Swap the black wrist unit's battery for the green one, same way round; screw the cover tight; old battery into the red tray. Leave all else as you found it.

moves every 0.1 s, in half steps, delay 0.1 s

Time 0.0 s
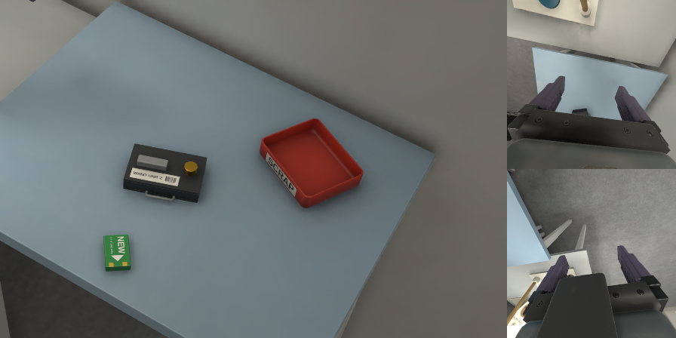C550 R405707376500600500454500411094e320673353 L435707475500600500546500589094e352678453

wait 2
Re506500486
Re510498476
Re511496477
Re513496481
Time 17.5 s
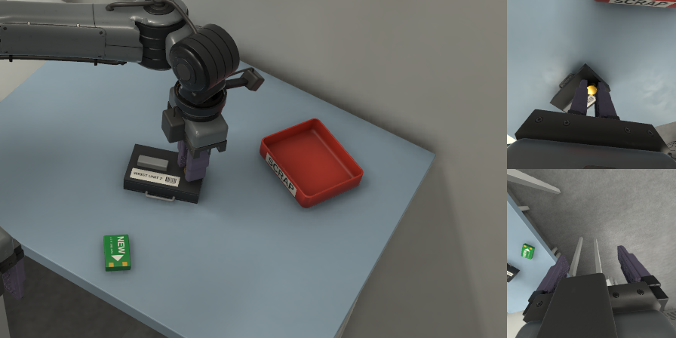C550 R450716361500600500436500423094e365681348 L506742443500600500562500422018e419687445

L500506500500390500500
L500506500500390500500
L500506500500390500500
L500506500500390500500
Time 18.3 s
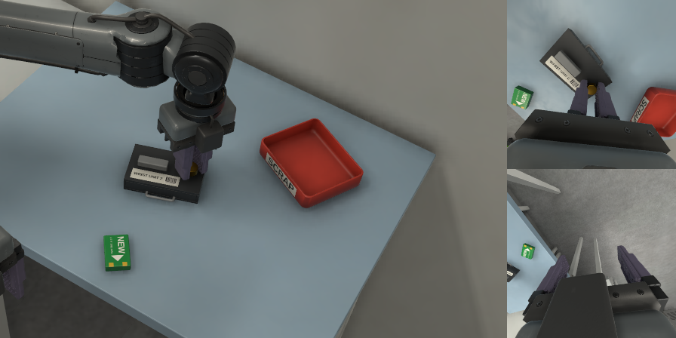C550 R450716361500600500436500423094e365681348 L505742443500600500572500569018e415687450

L500506500500390500500
L500506500500390500500
L500506500500390500500
L500506500500390500500
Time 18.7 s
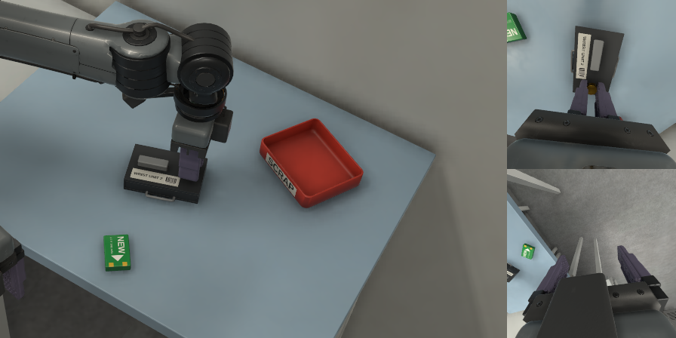C550 R450716361500600500436500423094e365681348 L505742443500600500497500600018e416687452

L500506500500390500500
L500506500500390500500
L500506500500390500500
L500506500500392500500
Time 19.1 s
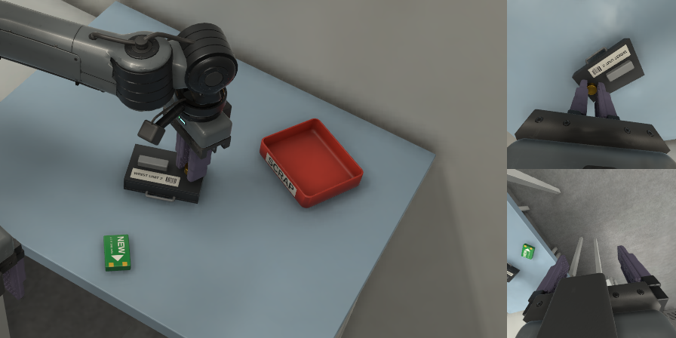C550 R450716361500600500436500423094e365681348 L505742443500600500424500565018e420687454

L500506500500390500500
L500506500500390500500
L500506500500390500500
L500506500500390500500
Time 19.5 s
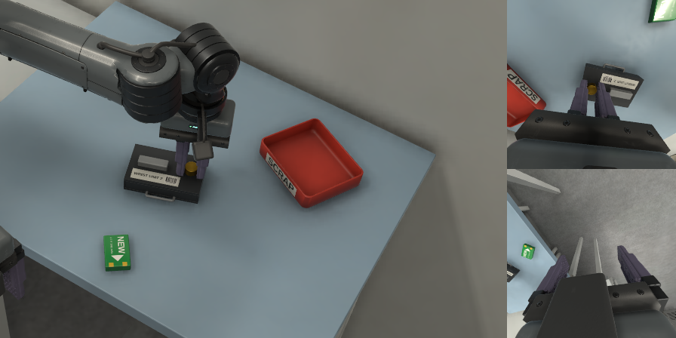C550 R450716361500600500436500423094e365681348 L506742443500600500401500488018e425686455

L500506500500390500500e508500498
L500506500500390500500e499502494
L500506500500390500500e497500493
L500506500500390500500e497500493
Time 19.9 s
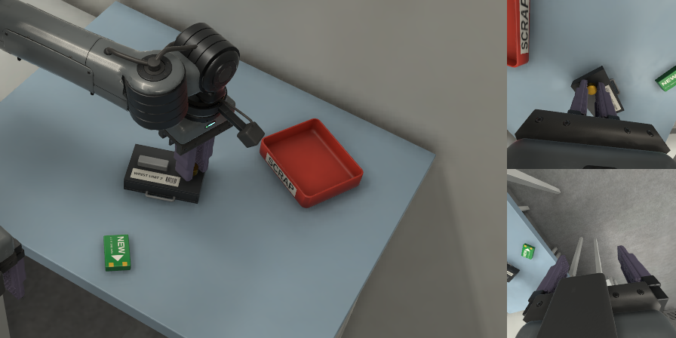C550 R450716361500600500436500423094e365681348 L506742443500600500443500418018e426686456

L498506499500390500500e497500493
L498506499500398500512e502500494
L498506499500436500500
L498506499500478500500
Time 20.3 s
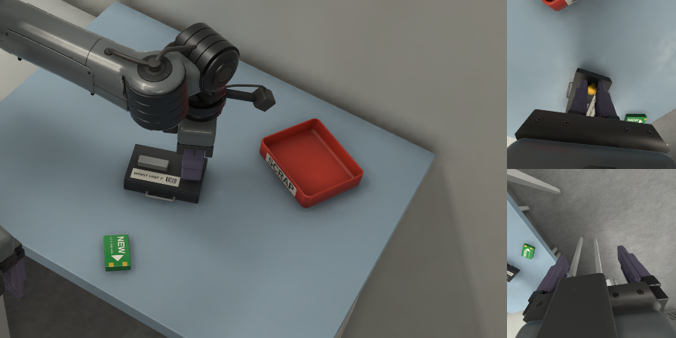C550 R450716361500600500436500423094e365681348 L506742443500600500515500401018e427686456

hold
hold
hold
hold
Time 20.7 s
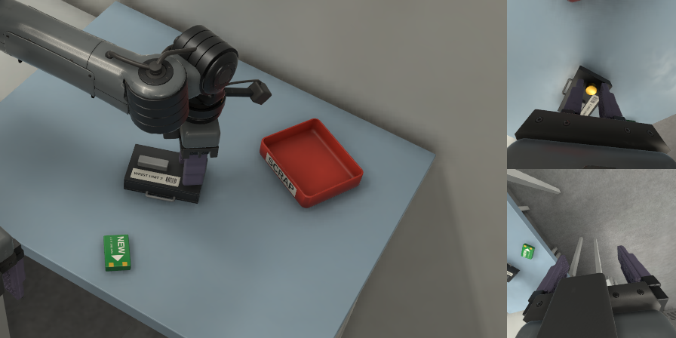C550 R450716361500600500436500423094e365681348 L505742443500600500519500402030e427686455

hold
hold
L500500500500546500500
L500500500500592500500
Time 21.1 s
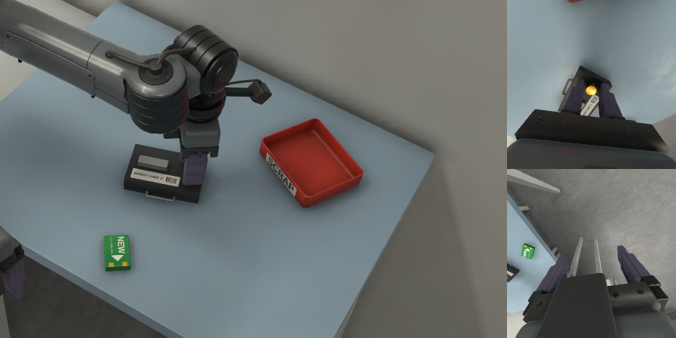C550 R450715361500600500436500423094e365681348 L506742443500600500505500400030e426686455

L499500502500606500500
L500500500500608500500
L500498500500608500500
L500500500500608500500
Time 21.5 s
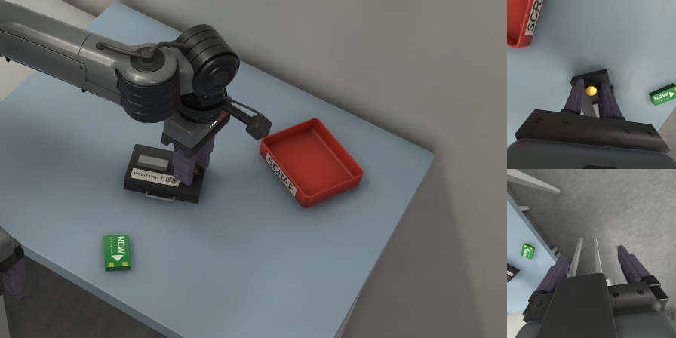C550 R450715361500600500436500423094e365681348 L505742443500600500430500429030e421687454

L500500500500608500500
L500500500498608499500
L500500500498608499500
L500500500500606500500
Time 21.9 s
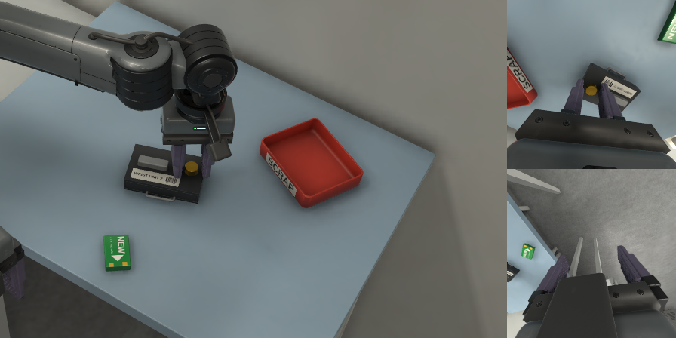C550 R450716361500600500436500423094e365681348 L505742443500600500400500505030e417687452

L500500500500606500500
L500500500500608500500
L500500500500608500500
L500498500500608500500
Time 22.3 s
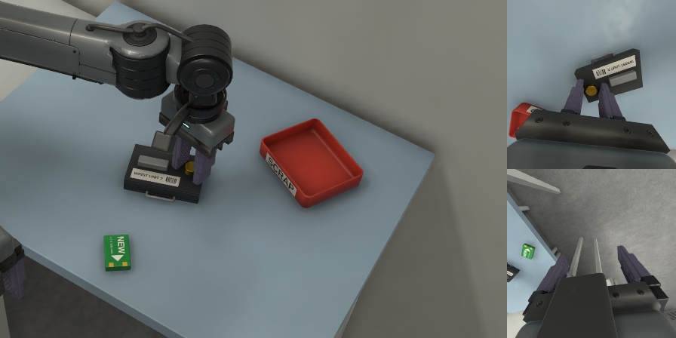C550 R450716361500600500436500423094e365681348 L505742443500600500436500577030e415687451

L500498500500608500500
L500500500500606500500
L500500500499606502500
L500500500499608502500
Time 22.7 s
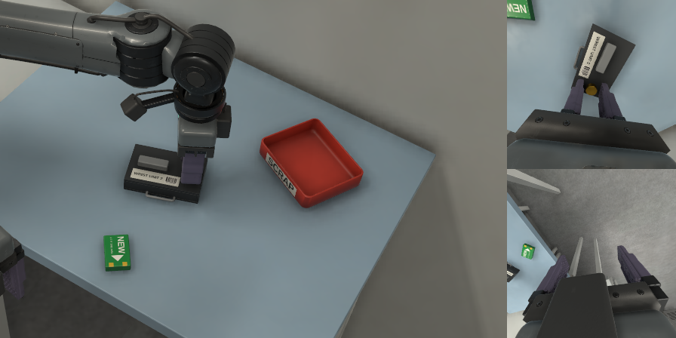C550 R450716361500600500436500423094e365681348 L505742443500600500514500599030e415687448

L502500501500608500500
L500500500500608500500e517498485
L500500500500608500500
L500500500500606500500
